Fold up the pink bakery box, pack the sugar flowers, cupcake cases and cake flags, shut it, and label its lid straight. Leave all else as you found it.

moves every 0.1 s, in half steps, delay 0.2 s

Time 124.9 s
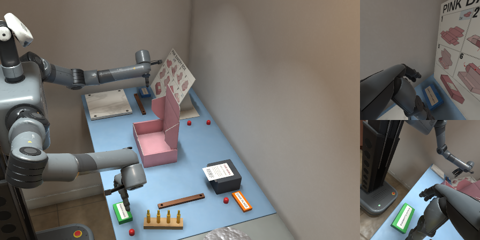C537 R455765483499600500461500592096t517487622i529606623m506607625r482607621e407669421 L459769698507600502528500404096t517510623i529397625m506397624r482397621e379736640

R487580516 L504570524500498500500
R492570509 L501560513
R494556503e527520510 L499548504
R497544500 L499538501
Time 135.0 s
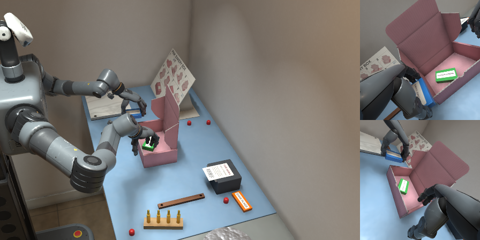C537 R468761545500600500563500578068t517504624i527588625m506589625r484588621e438692439 L452764608501600496403500477070t517496624i528410625m506410625r484409621e350748639

R567500415499528501500i500497500m500499500e466476472 L549504408497498500500
R573502420500524500500t500505500i500496500m500497500e476480485 L565508420499496499500
R580502427500522500500t500499500i500499500m500499500 L579512432499494499500
R587502434499518499500t500503500i500499500m500499500 L586516439497494500500
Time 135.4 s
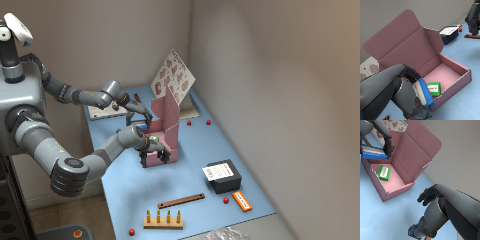C537 R481761525500600500579500562063t517507624i527585625m506587625r484586621e429686430 L461765586501600494403500477070t517496624i528410625m506410625r484409621e367751630

R590502440499516499500t500499500i500503500m500501500 L582526446497494500500
R590502443500514500500 L563554461499496499500
R589502442500514500500 L539578477499496499500
R590500443499514499500 L517588491e491508489
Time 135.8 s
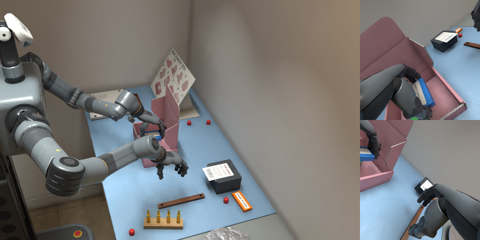C537 R500762510500600500587500550059t517509624i527584625m506585625r484586621e427684429 L478768572501600494404499473070t517496624i528410625m506410625r484409621e384750618

R590500443500514497500 L503582500
R592502441501516499500 L499566504
R589504442500514500500 L500546503
R590502440499514499500 L500524503
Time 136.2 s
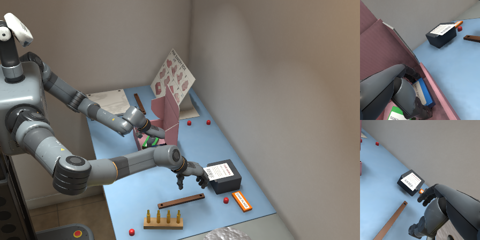C537 R520763497500600500591500541061t517508624i527586625m506586625r484586621e432686432 L484786568501600494404499471070t517496624i528410625m506410625r484409621e384751614

R580502447499514499500 L499508501
R547500470
R514498491
Lt499490500i500505500
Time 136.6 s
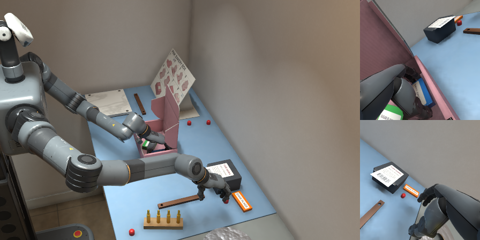C537 R539764485499600500595501530061t517508624i527586625m506586625r484586621e438690438 L484792568502600493404499471070t517496624i528410625m506410625r484409621e383752614

hold
hold
Lt500490500i500504500
Lt500495500i500502500m500502500r500501500
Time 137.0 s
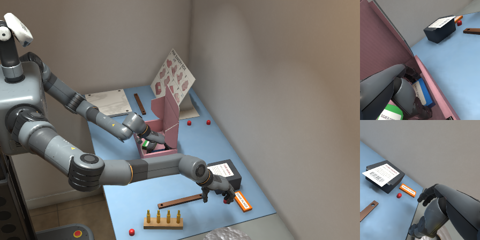C537 R541763483500600500595500530061t517508624i527586625m506586625r484586621e439691439 L483792569502600493404500471070t517496624i528410625m506410625r484409621e383752614

Lt501500500i500499500m500499500r500499500
Lt500501500
Lt500501500i500498500m500498500r500498500
Lt500502500i500498500m500497500r500497500
Lt500503500i500497500m500496500r500496500
Lt500505500i500495500m500494500r500496500
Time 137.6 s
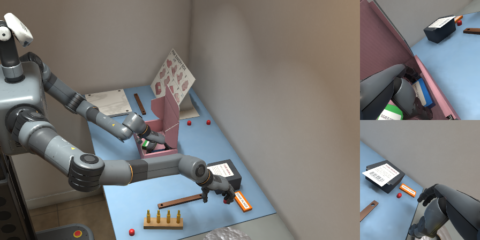C537 R541763483500600500595500530061t517508624i527586625m506586625r484586621e439691439 L483792569502600493404499471073t517498623i528408625m506408624r483408621e383752614

Li500497500m500495500
Lm500496500
Lm500499500
L500472500m500501500
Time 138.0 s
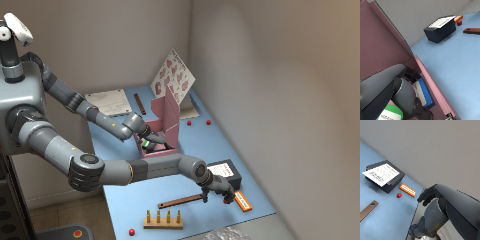C537 R541763483500600500595500530061t517508624i527586625m506586625r484586621e439691439 L483792569502600493404499471084t516503623i528404625m506402624r483404621e383752614

L500426500
L496398501m500502500
L490394504m500501500e520480514
L469414520501502499500
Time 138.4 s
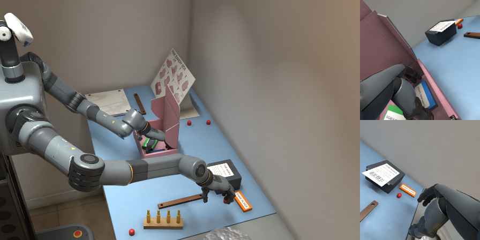C537 R541763483500600500595500530061t517508624i527586625m506586625r484586621e439691439 L484784569502600493404500471084t516504623i528404625m506402624r483404621e384751614

L441442540503506500500
L418470554501506501500
L411482561501506501500
L417490570501506501500
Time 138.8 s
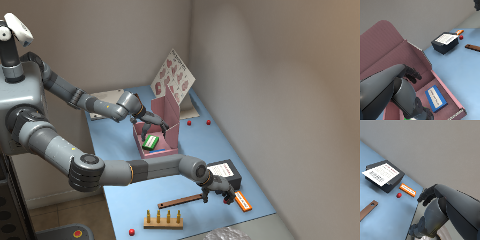C537 R541764483500600500595500530061t517508624i527586625m506586625r484586621e439690439 L477766573502600494404500473083t516504623i528404625m506403624r483404621e383750620

L428492578501506501500
L444492588e423488553
Re500494503 L458492599
L465492603
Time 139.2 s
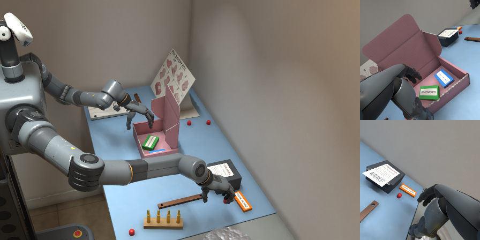C537 R541763484500600500595500530061t517508624i527586625m506586625r484586621e439690439 L459763588502600494403501477084t516504623i528404625m506403624r483404621e365751631

L467492605501500501500
L468490603501502501500
L471488603
L486486593503510494500
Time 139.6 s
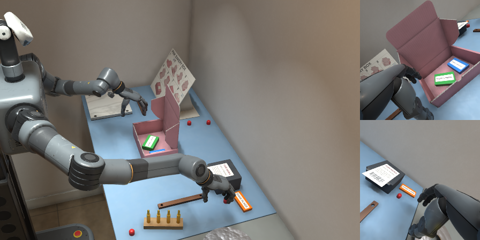C537 R541763484500600500595500530061t517508624i527586625m506586625r484586621e439690439 L450761613501600495402500478084t516504623i528404625m506403624r483404621e345745642

L509482576503524489500
L527480558504532484500
L536482541503534483500
L538482532503534483500e513492513
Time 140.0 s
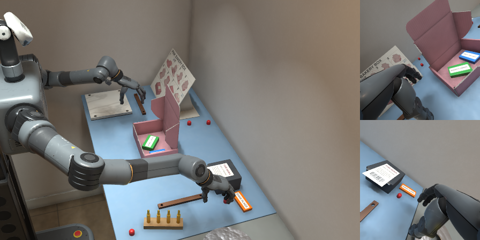C537 R541763484500600500595500530061t517508624i527586625m506586625r484586621e439690439 L450757632506600495401506490084t516504623i528404625m506403624r483404621e338739646

L537482531503532483500
L537482531504532482500
L537482531504532482500
L528486522501524487500
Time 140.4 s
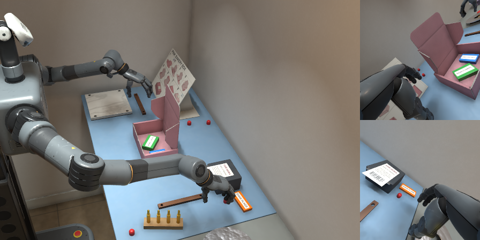C537 R541763483500600500595500530061t517508624i527586625m506586625r484586621e439690439 L459753639518598494403519516084t516504623i528404625m506403624r483404621e342737649

L513492510500510494500
R500500500 L501498501
hold
hold
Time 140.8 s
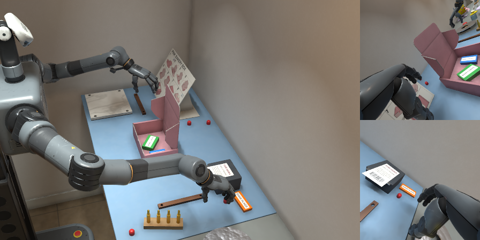C537 R541763484500600500595500530061t517508624i527586625m506586625r484586621e439690439 L464751643524597492408526530084t516504623i528404625m506403624r483404621e345735650

hold
L500502500
hold
L499502499
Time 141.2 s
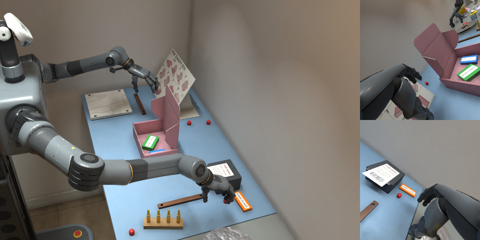C537 R541763484500600500595500530061t517508624i527586625m506586625r484586621e439690439 L464751643525597492408526529084t516504623i528404625m506403624r483404621e345735650

hold
hold
hold
R500500497 L501500499500502500500
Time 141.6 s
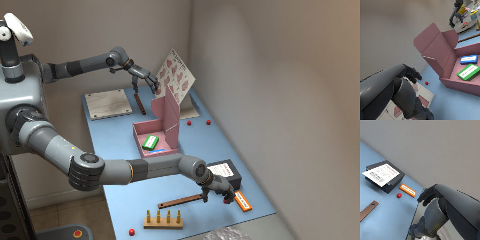C537 R541763484500600500595500530061t517508624i527586625m506586625r484586621e439690439 L463751643525597492408526529084t516504623i528404625m506403624r483404621e345735650

L503500497 B500500502
R500500494500502500500 L503500497 B500500504
R499500493 L503500497 B500500506
R497500492 L504500496 B500500507
R497500489500502500500 L507500493500502500500 B500500509
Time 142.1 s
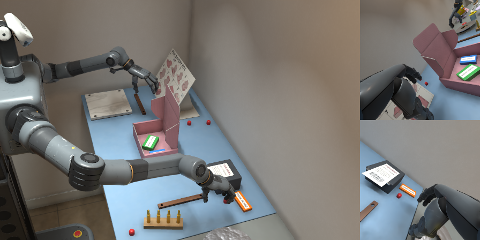C537 R541763484500600500596500530061t517508624i527586625m506586625r484586621e439690440 L463751643525597492408526530084t516504623i528404625m506403624r483404621e344735650

R496500484 L510500490 B500500511
R494500480500502500500 L511500489500504500500 B500500512
R493498473500504500500 L514500486500504500500 B500500513
R493498468500506500500 L518498482500504500500 B500500514
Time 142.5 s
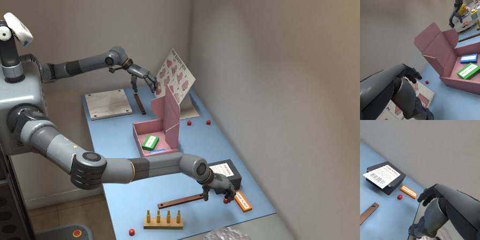C537 R541764486500600500595500531061t517508624i527586625m506586625r484586621e440690441 L462751644525597492408526528084t516504623i528404625m506403624r483404621e343736650

R493500465500506500500 L520498477500506500500 B500500515
R491500460500506500500 L522500477500506500500 B500500517
R490500459500506500500 L522500477500506500500 B500500518
R490500456500506500500 L525500474500506500500 B500500519
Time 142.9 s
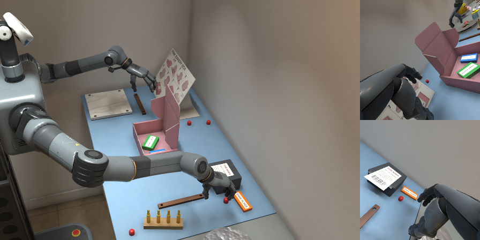C537 R542763488500600500595500531061t517508624i527586625m506586625r484586621e442688442 L461751645524597492407526528084t516504623i528404625m506403624r483404621e342736650

R487500453500506500500 L528500472501506499500 B500500520
R488498449500508500500 L530500470500508500500 B500500521
R488500446500508500500 L530498470500508500500 B500500522
R487500445500508500500 L532498467500508500500 B500500523
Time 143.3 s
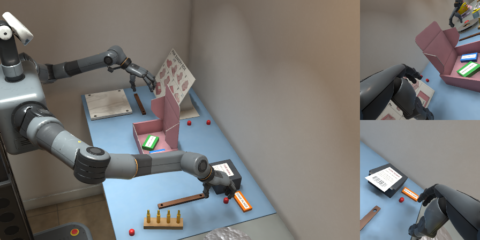C537 R542763489500600500595500532061t517508624i527586625m506586625r484586621e443686443 L460751646525597493407526527084t516504623i528404625m506403624r483404621e342736649

R487500442500508500500 L532502464500508500500 B500500523
R487500439500508500500 L535500464499508499500 B500500523
R486500438500510500500 L537498463499510499500 B500500524
R485500435500510500500 L537500463500510500500 B500500524
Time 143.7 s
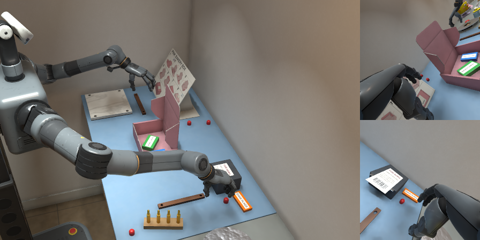C537 R543763491500600500594500533061t517508624i527586625m506586625r484586621e444682445 L459751647524597493407525526083t516504623i528404625m506403624r483404621e341736648

R485500435500508500500 L535500464500508500500 B500500524
R485500435499508501500 L537500463500510500500 B500500524
R485500435499510501500 L538500462501510499500 B500500525
R485500435500510500500 L538500462501508499500 B500500524
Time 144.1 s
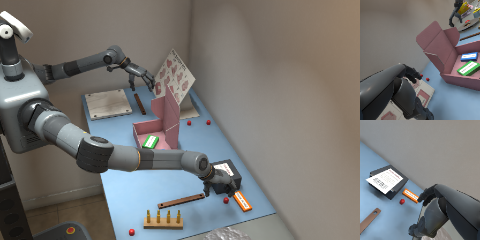C537 R543763491500600500594500533061t517508624i527586625m506586625r484586621e445680447 L459751647524597493407526526083t516504623i528404625m506403624r483404621e341736647

R484500436500510500500 L537500463500508500500 B500500523
R484500434500510500500 L538498462500510500500 B500500523
R485500435500510500500 L538498462500510500500 B500500523
R487500436500508500500 L537500463500510500500 B500500522
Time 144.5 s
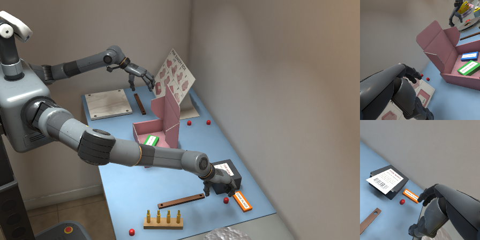C537 R542763491500600500594500533061t517508624i527586625m506586625r484586621e446674452 L459751647524597493407525526084t516504623i528404625m506403624r483404621e341735645

R487500439501508501500 L535500464499508499500 B500500521
R486500441501510501500 L534500466499508499500 B500500521
R486500444500508500500 L532500467500508500500 B500500520
R487500445500508500500 L532498467501508499500 B500500518
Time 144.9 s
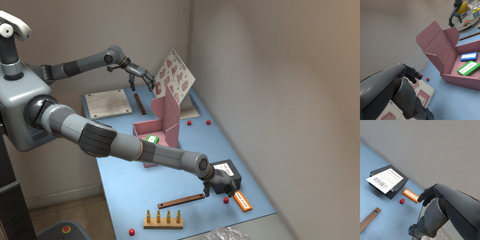C537 R543763490500600500594500533061t517508624i527586625m506586625r484586621e446670455 L460751647525597492407526526083t516504623i528404625m506403624r483404621e341734643

R488500446499508501500 L530500470501508499500 B500500516
R490500448499508501500 L530500470500508500500 B500500516
R490500453500506500500 L527500473500506500500 B500500515
R490500459500506500500 L524498476500506500500 B500500513
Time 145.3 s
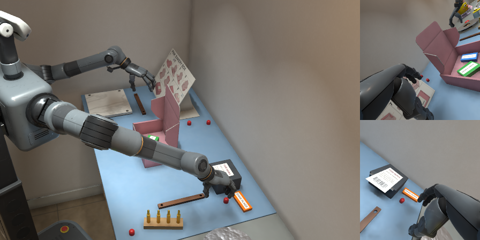C537 R542763489500600500595500532061t517508624i527586625m506586625r484586621e447668458 L460751646525597493407526527084t516504623i528404625m506403624r483404621e342734642

R490500459500506500500 L522500477500506500500 B500500512
R491498463500506500500e487496490 L522498477500506500500 B500500510
R493500468 L518500482500504500500 B500500509
R493500473500504500500 L515500482500504500500 B500500507
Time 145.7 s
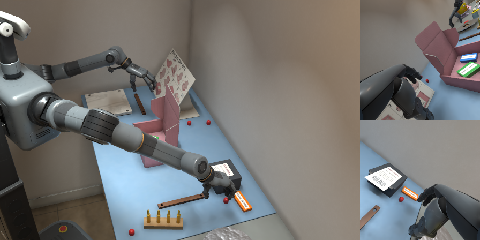C537 R542763488500600500595500532061t517508624i527586625m506586625r484586621e447665461 L461751645525597493407526528084t516504623i528404625m506403624r483404621e343732640

R493500476 L514500486500504500500 B500500506
R494500480500502500500 L510500490 B500500504
R497498483500502500500 L508500491500502500500
R497498486499502499500 L508500491
